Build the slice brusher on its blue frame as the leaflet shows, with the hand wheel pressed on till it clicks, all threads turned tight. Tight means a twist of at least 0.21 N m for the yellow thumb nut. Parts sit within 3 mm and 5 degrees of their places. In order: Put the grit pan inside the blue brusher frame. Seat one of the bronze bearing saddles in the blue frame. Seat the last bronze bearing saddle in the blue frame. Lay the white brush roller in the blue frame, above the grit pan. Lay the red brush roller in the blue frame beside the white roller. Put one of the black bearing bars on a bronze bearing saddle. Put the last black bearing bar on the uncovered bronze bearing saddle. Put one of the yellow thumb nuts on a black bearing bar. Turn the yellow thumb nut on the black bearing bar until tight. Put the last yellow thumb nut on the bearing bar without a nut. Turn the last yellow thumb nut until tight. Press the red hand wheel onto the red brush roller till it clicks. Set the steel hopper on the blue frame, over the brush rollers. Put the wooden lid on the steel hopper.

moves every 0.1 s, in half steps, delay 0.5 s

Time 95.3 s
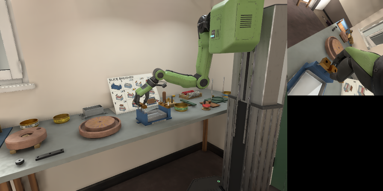C514 R494575503484594530410499456019t515527624i524561626m507561625r490543556e592545515

R500510500
R502512499
R502512499
R500510500
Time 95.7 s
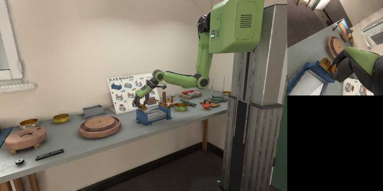C514 R494578503483594530411499455019t515527624i524561626m507561625r490543556e592545515

R499508498
R499510498
R500510500498502501500
R500508500
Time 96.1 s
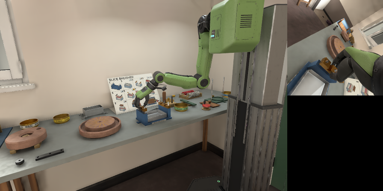C514 R494580503483594530411499455019t515527624i524561625m507561625r490543556e593545515

R502504499500500500500
hold
hold
hold
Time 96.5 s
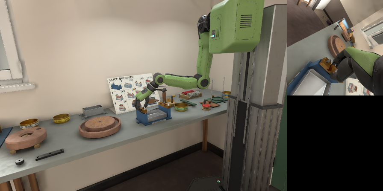C514 R494583503483594530411499455019t515527624i524561625m507561625r490543556e593545514

R500502500t501509498i499496499m499496498
Rt500499500i500499500m500499500
Rt500498500i500501500m500501500
Rt500498500i500503500m500503500
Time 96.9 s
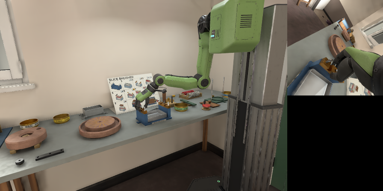C514 R494584503483594530411498455019t515527624i524561626m506562625r490543556e593545514

Rt500497500i500504500m500504500
Rt500493500i500510500m500509500r500499502
Rt500494500i500509500m500508500r500498506
Rt500498500m500506500r500497507
Rr500498506
Rr500500504
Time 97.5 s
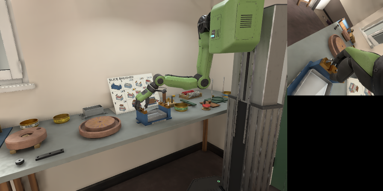C514 R494584503483594530410498455025t515524624i524564626m506565625r490543556e593545514

Rr500500503
hold
R500498500
hold
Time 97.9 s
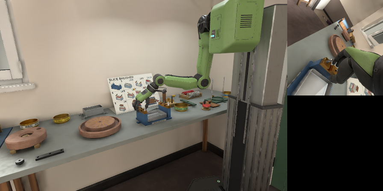C514 R494584503483594530410498455038t515520624i524573626m506573625r490540563e593545514

R500490500
R500474500
R498452501
R498432501502502499500
R495420497499502502500
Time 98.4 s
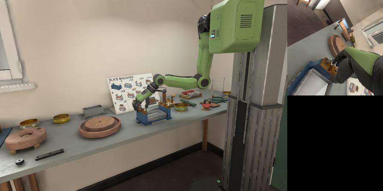C514 R494584503483594530410498455038t515520624i524573626m506573625r490540566e593545514

R487414489496502507500
R476428480492504515500
R465452470485504523500
R461472465480504526500
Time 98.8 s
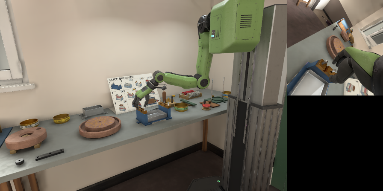C514 R494577503483594530410498456038t515520624i524573626m506573625r490540566e593545515

R463480462479504529500
R466482468480504526500
R474486474485504521500
R483490482489502513500
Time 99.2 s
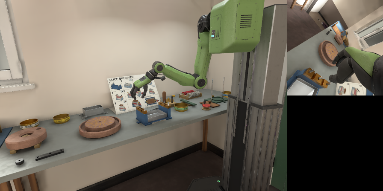C514 R489560499475593525410487458038t515520624i524573626m506573625r490540566e588544513

hold
R499498496499500502500
R500500500
hold
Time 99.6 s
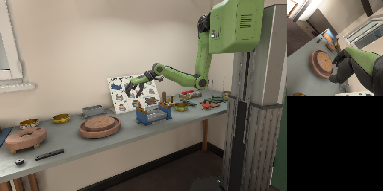C514 R481556492459590514413466464038t515520624i524573626m506573625r490540566e589545509

R500500500 B500500498
B500500494
B500500486
B501500477
R501500502 B501500469
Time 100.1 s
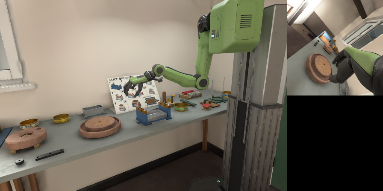C514 R480556491456589512414462465038t515520624i524573626m506573625r490540566e589545508

R501500502 B501500463
B501500456
B502500449
B502500443
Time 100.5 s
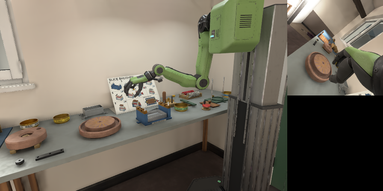C514 R480556494457589513413463467038t515520624i524573626m506573625r490540566e590545509

R501500502 B502500437
B502500432
B502500427
B503500423
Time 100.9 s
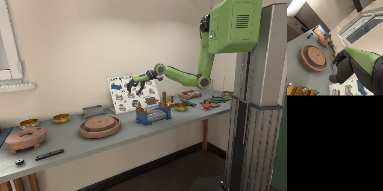C514 R484556510458589518410463477038t515520624i524573626m506573625r490540566e594545512

B503500420
R501500502 B503500417
B502500414
B503500412
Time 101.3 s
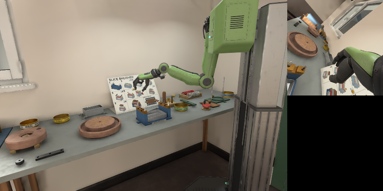C514 R495556539463589526407463497038t515520624i524573626m506573625r490540566e604545518

R502498499500500500500 B503500412
B503500411
B502500411
B503500413
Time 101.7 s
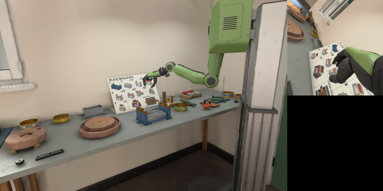C514 R511556563469589533409463516038t515520624i524573626m506573625r490540566e612545520

B503500415
B503500417
B502500420
R500500500 B502500425
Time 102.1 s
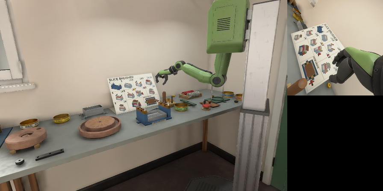C514 R538556588479589540416463539038t515520624i524573626m506573625r490540566e624545521

B503500429
B503500434
B502500439
B501500446
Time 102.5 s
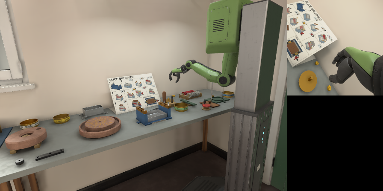C514 R569556605489589544427463558038t515520624i524573626m506573625r490540566e636545519

B502500452
B502500459
R498500501 B501500466
B500500474
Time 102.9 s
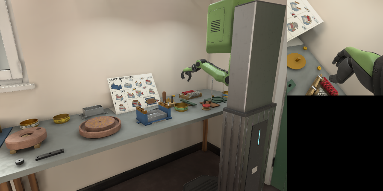C514 R596556613498589545441463571038t515520624i524573626m506573625r490540566e646545515

R498500501 B501500481
B501500488
R498500501
hold
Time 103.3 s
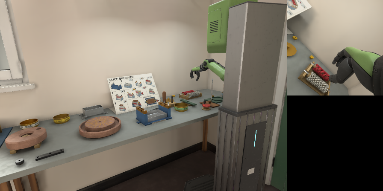C514 R617556615505589545451463579038t515520624i524573626m506573625r490540566e653545511

hold
hold
hold
hold
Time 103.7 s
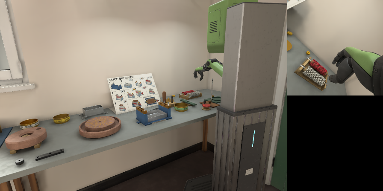C514 R622556615506589545455463581038t515520624i524573626m506573625r490540566e654545510

R500506500e500506500
R500522500e500522500
R500540500e500538500
R500550500e499546498
R500548500e499546498
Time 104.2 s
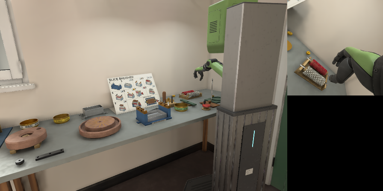C514 R622556615506589545454463581038t515520624i524573626m506573625r490540566e654545510

R500540500e498544501
R498526501e499534502
hold
hold
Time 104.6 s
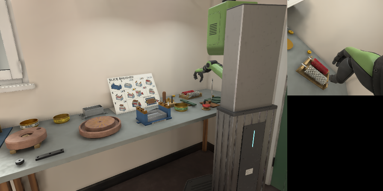C514 R622560615506589545454463581038t515520624i524573626m506573625r490540566e654549509

R499500498
hold
hold
R494508522t500493500i499507500m500508500
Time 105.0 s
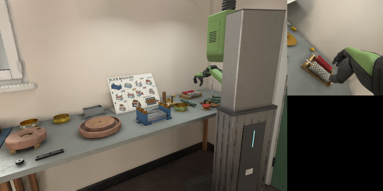C514 R622569615506589545454463581038t515520624i524573626m506573625r490540566e654557510

R488516547t500491500i499510500m500510500
R481524567
R479532574
R481542559
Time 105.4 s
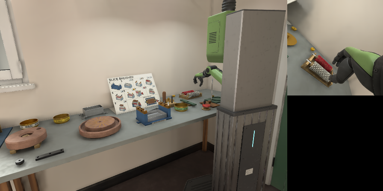C514 R622569615506589545454463581038t515520624i524573626m506573625r490540566e654558510

R485550535
R491548513
R494538502500500500500
R498522499
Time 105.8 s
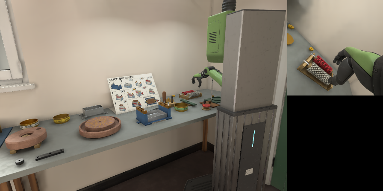C514 R620572623506589545454463581054t515512624i523582626m507582625r490540566e652557516

R499510498
hold
hold
hold
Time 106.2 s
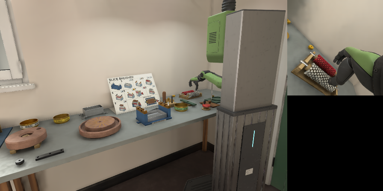C514 R617581632506589545454463581057t515511624i523583626m507583625r490540566e649555523

R499516504
R500534508
R501542510
R503540510
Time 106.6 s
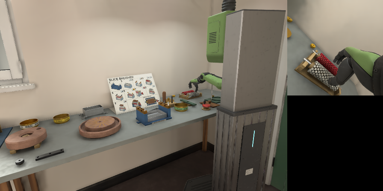C514 R617584632506589545454463581057t515511624i523583626m507583625r490540566e649555523

R502534508
R500530506
R500524506
R499518504
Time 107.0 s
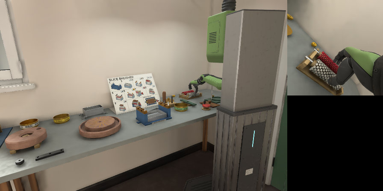C514 R617589633506589544454463581057t515511624i523583626m507583625r490540566e649555523

R501510502
hold
R500500500
hold
